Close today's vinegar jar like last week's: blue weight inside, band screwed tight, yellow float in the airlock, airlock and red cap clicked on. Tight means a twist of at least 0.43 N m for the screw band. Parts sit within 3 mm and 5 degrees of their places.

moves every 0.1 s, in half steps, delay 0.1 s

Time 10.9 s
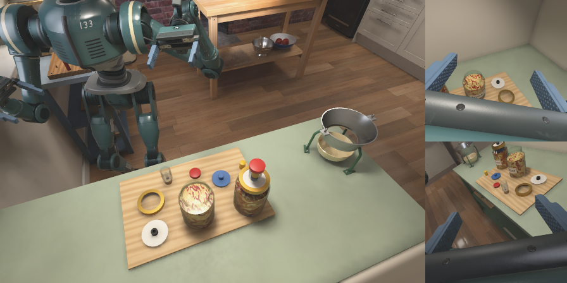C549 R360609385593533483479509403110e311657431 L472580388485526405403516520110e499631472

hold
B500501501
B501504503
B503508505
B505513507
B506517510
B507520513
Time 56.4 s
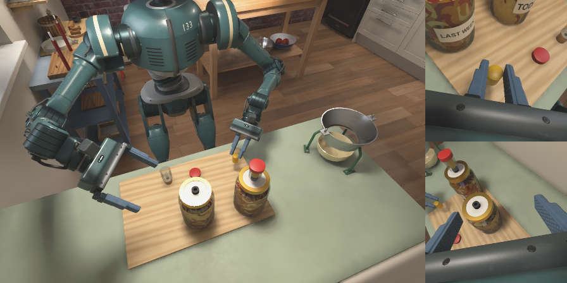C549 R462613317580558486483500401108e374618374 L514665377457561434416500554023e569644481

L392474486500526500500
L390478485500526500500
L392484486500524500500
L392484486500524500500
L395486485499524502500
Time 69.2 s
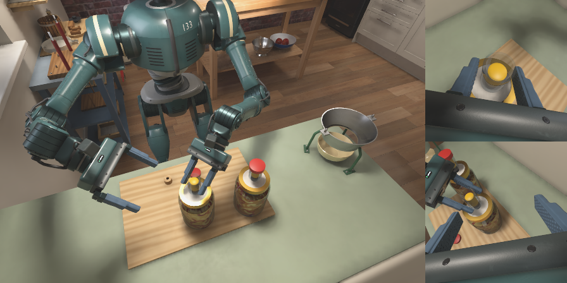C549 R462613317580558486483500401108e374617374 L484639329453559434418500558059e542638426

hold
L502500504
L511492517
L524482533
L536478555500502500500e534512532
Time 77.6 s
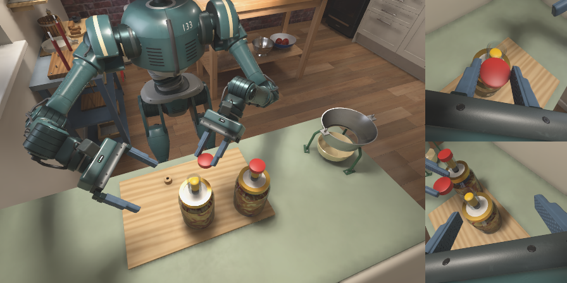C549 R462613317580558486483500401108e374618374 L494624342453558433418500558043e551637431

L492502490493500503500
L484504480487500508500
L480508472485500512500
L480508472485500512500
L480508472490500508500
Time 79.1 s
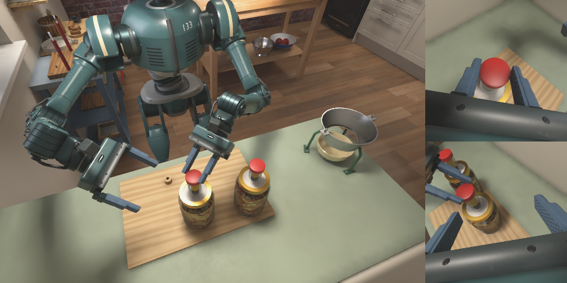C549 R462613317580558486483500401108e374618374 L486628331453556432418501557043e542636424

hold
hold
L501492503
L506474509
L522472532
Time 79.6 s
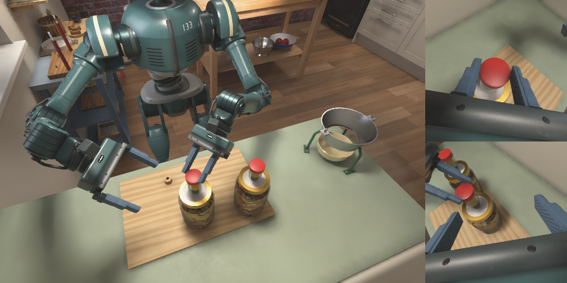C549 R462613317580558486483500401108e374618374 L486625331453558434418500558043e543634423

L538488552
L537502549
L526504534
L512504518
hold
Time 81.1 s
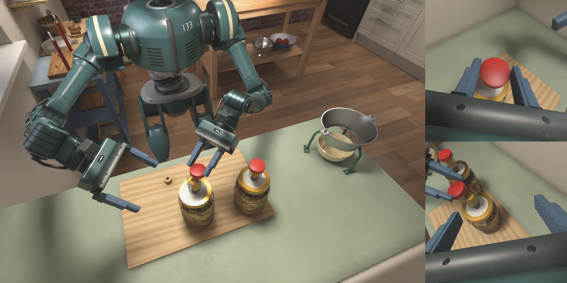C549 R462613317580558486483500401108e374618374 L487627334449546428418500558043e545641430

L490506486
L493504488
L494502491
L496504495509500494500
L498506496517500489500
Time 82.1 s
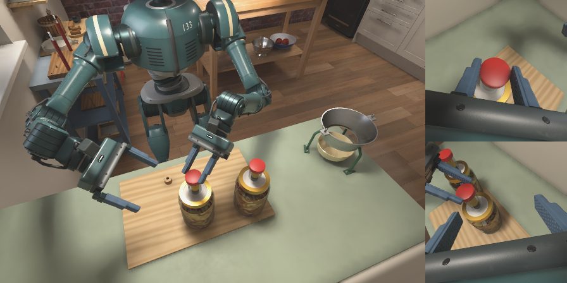C549 R462613317580558486483500401108e374618374 L485628331453557433418501558043e543635424

hold
L500504500e491502499
L501500498
hold
hold
L501502498
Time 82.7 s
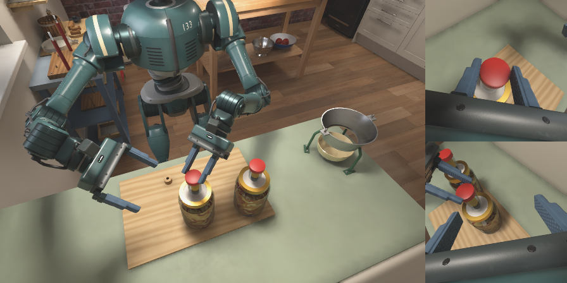C549 R462613317580558486483500401108e374617374 L485628330453558433418500558043e542635424

L498504499
L498506499
L500506500
hold
hold
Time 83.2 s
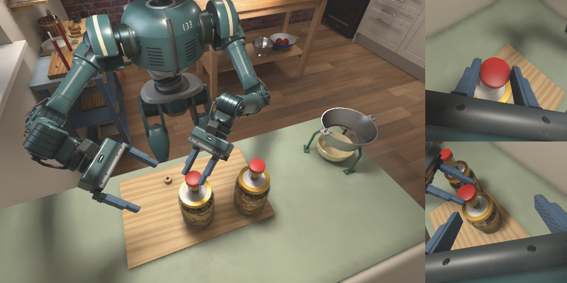C549 R462613317580558486483500401108e374617374 L485629330453558433418500558043e542636424

hold
L500506500
L500512500
L500514500
L500518500
L500524500
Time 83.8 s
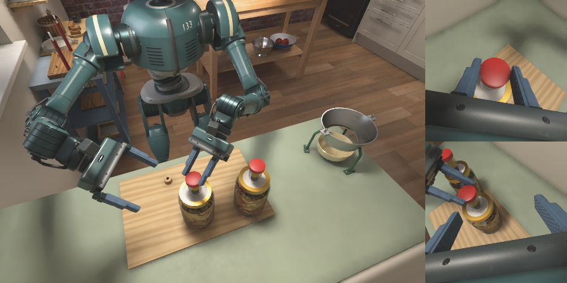C549 R462613317580558486483499401108e374617374 L485630330453557433418501558043e542637425

L501528498
L499534497
L499538497
hold
hold
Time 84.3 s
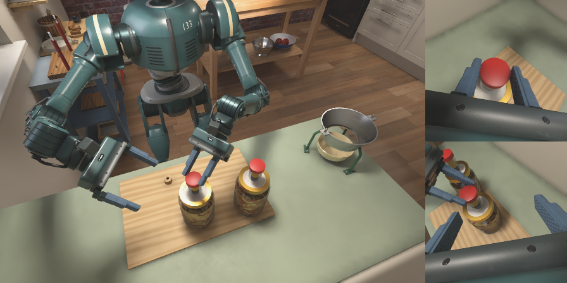C549 R462612318580558486483499401108e374617374 L485630330452555431418501558043e542637426

L500526500
L500514500
L500504500
L499498502
L499496502
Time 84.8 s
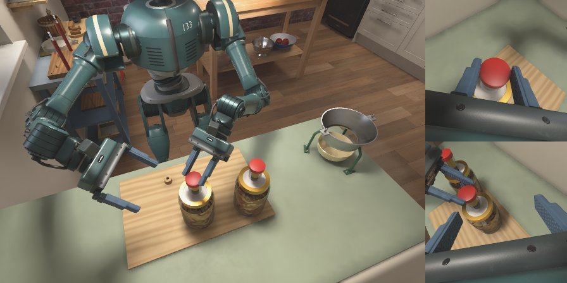C549 R462613317580558486483500401108e374618374 L485630330453557433418500558043e542636424

hold
hold
L500498500
L500500500500500500521
hold
hold
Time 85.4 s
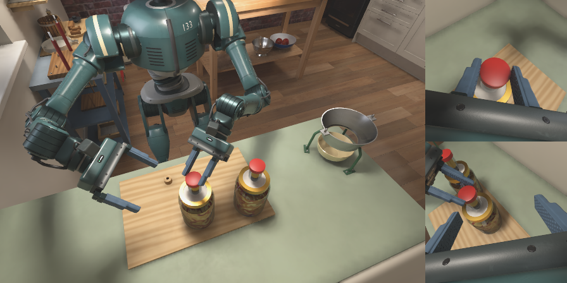C549 R462613317580558486483500401108e374617374 L485630330453558433418500558049e542636424

hold
hold
hold
L501500503
L507490512
L516478523500500500504
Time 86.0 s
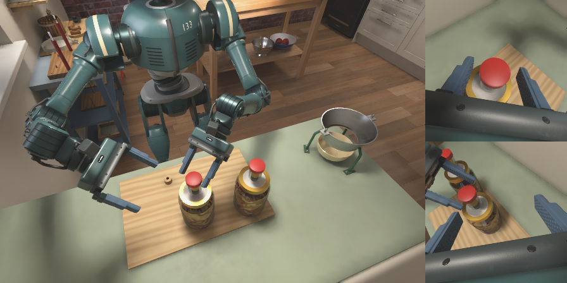C549 R462613317580558486483500401108e374617374 L486630331453558433418500558064e543636425

L526468537
L536466548500500500512
L544478560
L548494568502500501516
L545506566e538522554
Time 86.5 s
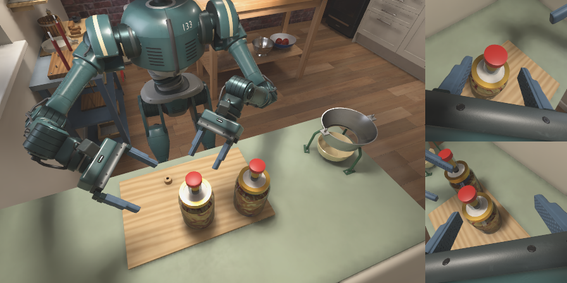C549 R462613317580558486483500401108e374617374 L495622344453558433418500557078e553637433

L541512558500502500500e532522553
L532514545
L524512533
L511506517
L502502504
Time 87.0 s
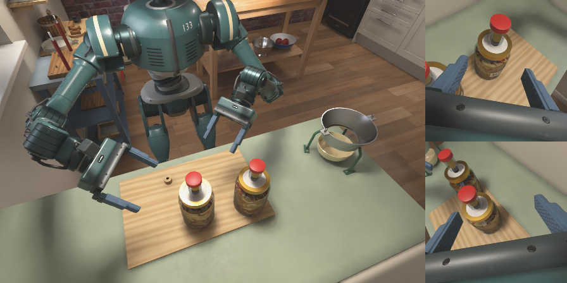C549 R462613317580558486483500401108e374618374 L504625357453558433418500558080e559641444

hold
hold
hold
hold
hold
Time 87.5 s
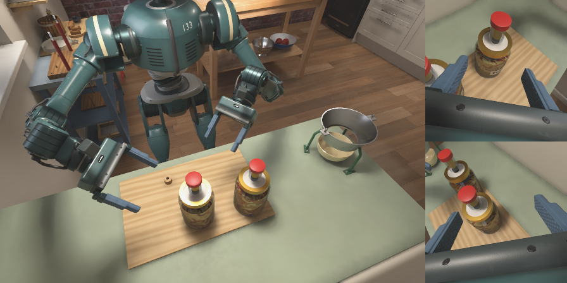C549 R462613317580558486483500401108e374618374 L504625357453558433418500558080e559641444

hold
hold
hold
hold
hold
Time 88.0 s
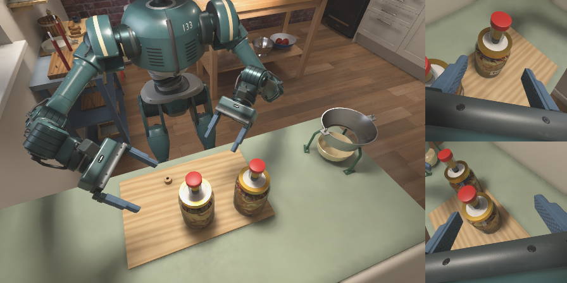C549 R462613317580558486483500401108e374618374 L504625357453558433418500558080e559641444

done
